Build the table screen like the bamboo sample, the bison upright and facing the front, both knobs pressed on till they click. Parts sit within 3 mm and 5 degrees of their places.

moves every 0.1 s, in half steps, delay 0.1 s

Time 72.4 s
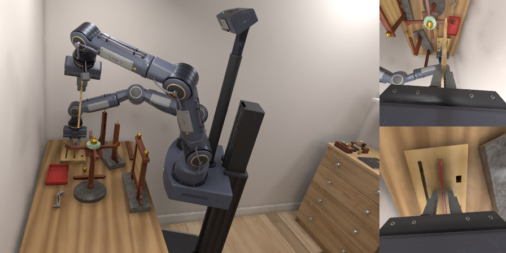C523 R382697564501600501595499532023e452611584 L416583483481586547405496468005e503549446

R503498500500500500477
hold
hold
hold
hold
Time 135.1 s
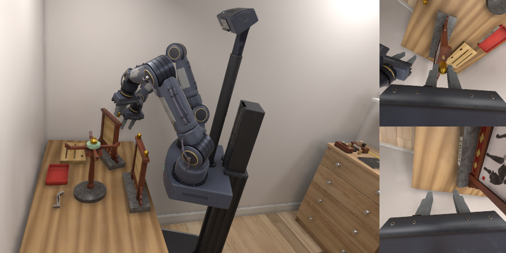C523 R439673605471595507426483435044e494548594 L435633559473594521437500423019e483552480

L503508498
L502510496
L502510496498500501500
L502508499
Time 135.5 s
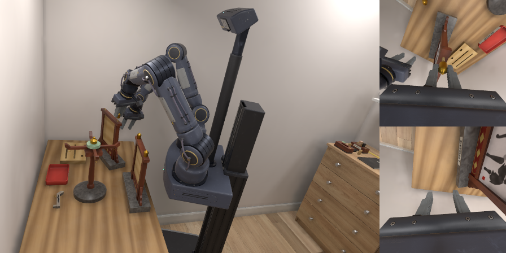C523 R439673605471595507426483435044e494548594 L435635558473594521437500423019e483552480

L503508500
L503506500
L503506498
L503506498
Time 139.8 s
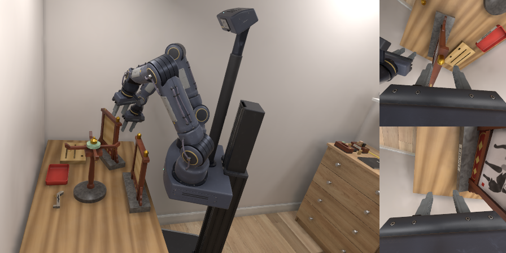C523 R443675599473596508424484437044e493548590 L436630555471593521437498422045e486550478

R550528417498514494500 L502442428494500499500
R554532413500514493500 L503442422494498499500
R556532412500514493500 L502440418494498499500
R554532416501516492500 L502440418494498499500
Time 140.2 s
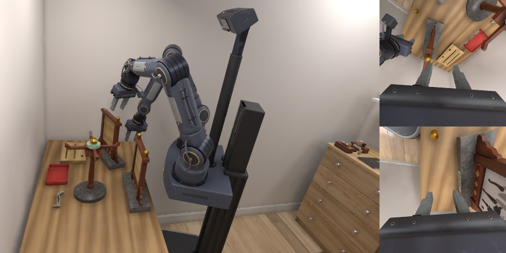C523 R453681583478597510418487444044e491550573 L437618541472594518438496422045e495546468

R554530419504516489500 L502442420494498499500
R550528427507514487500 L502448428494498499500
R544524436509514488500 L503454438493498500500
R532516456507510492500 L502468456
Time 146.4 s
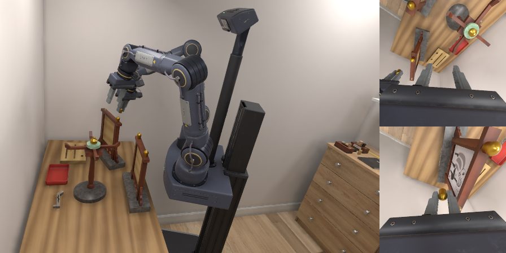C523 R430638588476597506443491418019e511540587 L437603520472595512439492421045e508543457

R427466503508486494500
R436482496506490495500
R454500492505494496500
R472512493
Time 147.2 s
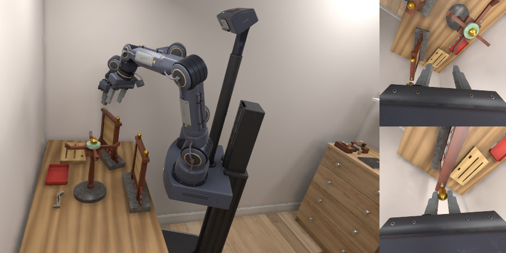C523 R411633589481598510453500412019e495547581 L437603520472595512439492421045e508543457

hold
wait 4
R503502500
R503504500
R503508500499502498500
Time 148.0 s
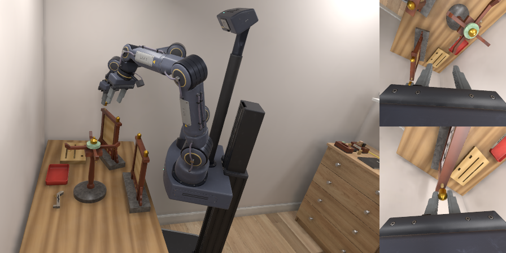C523 R411634589481598510453500412019e495547581 L437603520472595512439492421045e508543457

R503510500
R503510500
R503510500
R503508500
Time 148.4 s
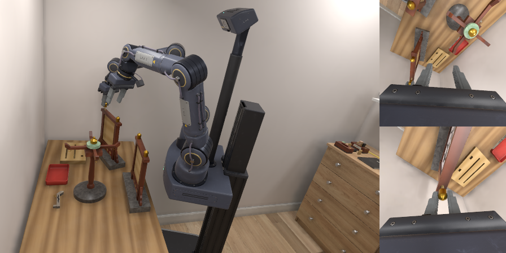C523 R411636589482598510452500412019e493548581 L437603520472595512439492421045e508543457

R503508500497500500500
R503506498
R502506499500500500500
R502506499
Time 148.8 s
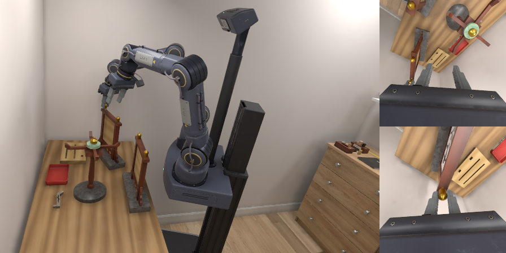C523 R411638589483598509452499412019e493548582 L437603520472595512439492421045e508543457

R503508500
R503506500
R503504500
hold
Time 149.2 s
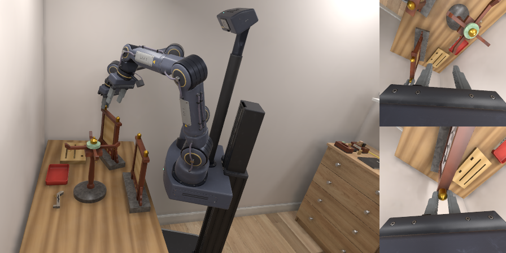C523 R411639589482598509452500412019e492548581 L437603520472595512439492421045e508543457

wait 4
R502496499
hold
hold
hold
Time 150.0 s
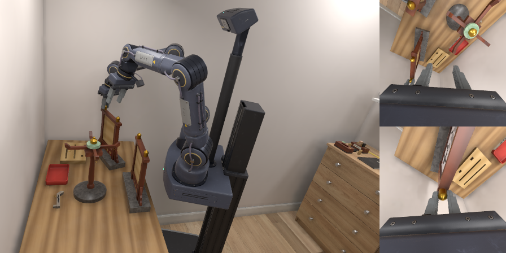C523 R411639589482598509452500412019e492548581 L437603520472595512439492421045e508543457

R503502500
R503506500
R503510500
R504514499
R504520499
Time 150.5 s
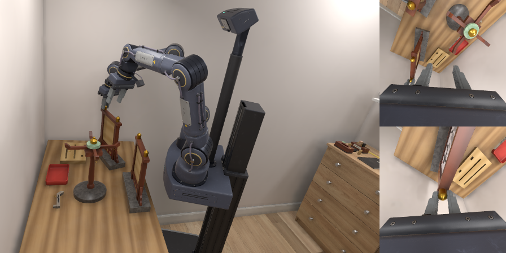C523 R411640589482598509452499412019e492548581 L437603520472595512439492421045e508543457

R503526500
R503528500
R504530502
R506530501
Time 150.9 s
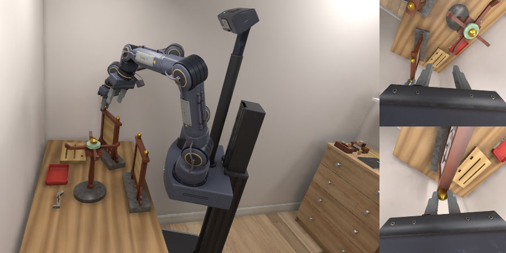C523 R410640589481598509452499412019e492549581 L437603520472595512439492421045e508543458

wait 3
R507526502
R507522502
R506518501
R504512502499500498500 L501498502
R503506500500500500500
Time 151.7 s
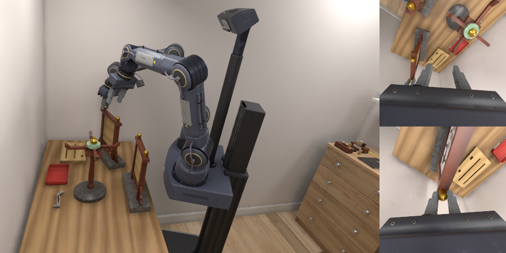C523 R410640589481598509452499412019e492549581 L437603520472595512439492421045e508543458

R503502500
R503500500
R503498500500500500526
hold
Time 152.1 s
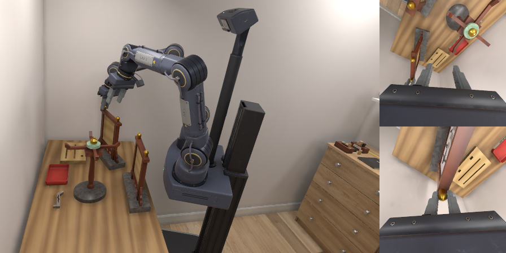C523 R410640589481598509452499412019e492549581 L437603520472595512439492421045e508543457

hold
hold
hold
hold
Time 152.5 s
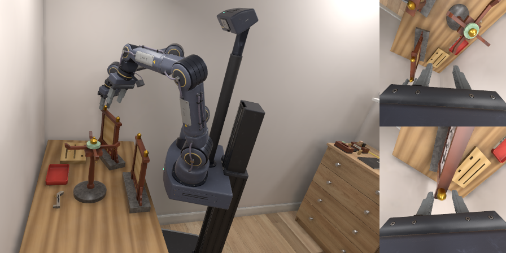C523 R410640589481598509452499412045e492548581 L437603520472595512439492421045e508543457

R502498499
R503492498
R504482499
R506464498500500503500
R510446493
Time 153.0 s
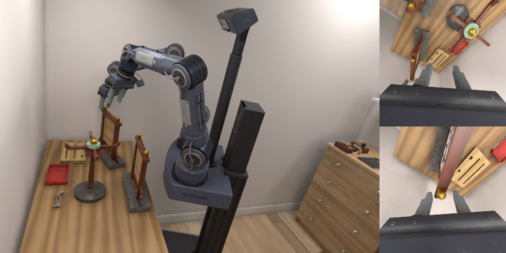C523 R411638589481598509452499412045e494547581 L437603520472595512439492421045e508543457

R512428483496498505500
R518416474495498506500
R523408465493498510500
R526404458491498512500
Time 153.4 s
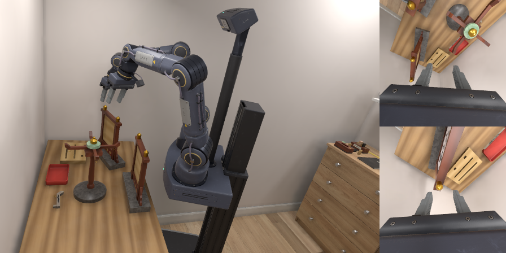C523 R413625585477597507453495412045e501544583 L437603520472595512439492421045e508543457

R526412458490496513500
R522422463490496510500
R516446475495498506500
R511466484496500505500
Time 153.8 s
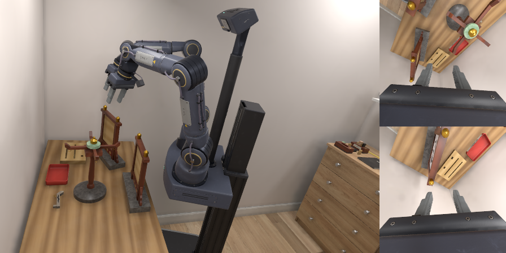C523 R418607577469595500456485412045e512540587 L437603520472595512439492421045e508543457

R506484491
hold
hold
R503500500
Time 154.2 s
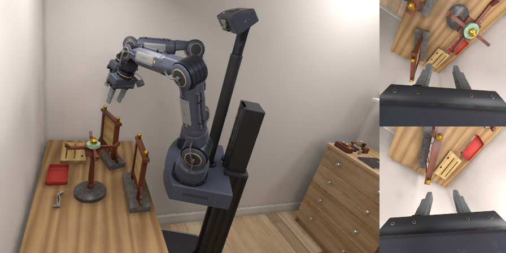C523 R419603575467594498456483412045e515539588 L437603520472595512439492421045e508543457

hold
hold
hold
hold
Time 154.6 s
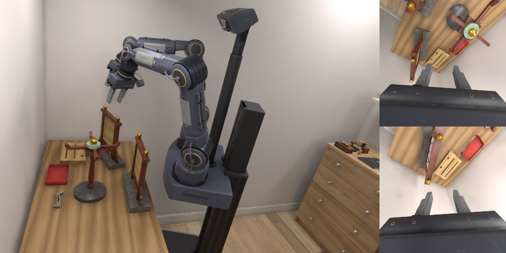C523 R419603575467594498456483412045e515539588 L437603520472595512439492421045e508543457

hold
hold
hold
hold
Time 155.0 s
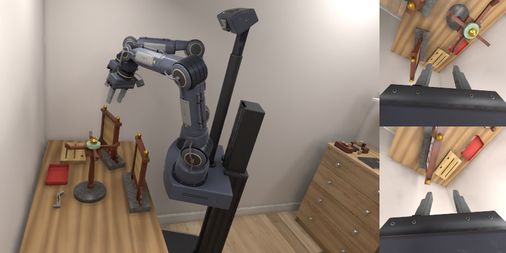C523 R419603575467594498456483412045e515539588 L437603520472595512439492421045e508543457

done
